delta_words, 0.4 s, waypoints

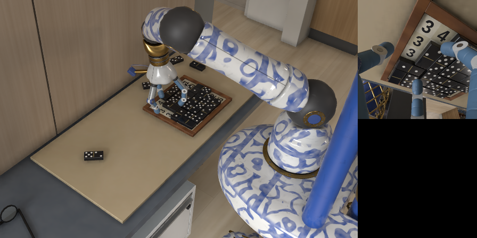R 6 936 1095, 16 99 -6, 61 -5 79, 72, tips 0 -44 146, 38 22 147, -38 22 146. Base. Camera 995, 3 68 74, 100 -5 0

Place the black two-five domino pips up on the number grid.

R left 19 up 12 near 19 cw 4 tipleft 1 close 25t500514500i488493500m512493500
